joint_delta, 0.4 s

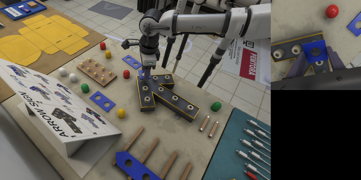R joints -60 100 97 131 87 78 -26, 599 -33 89, -1 0 -100, -70 -71 1, 51. Torso joints 647. Base. Camera 977 205 548, -48 -36 -80, -64 77 4

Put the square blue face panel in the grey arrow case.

R507495513496516494490490
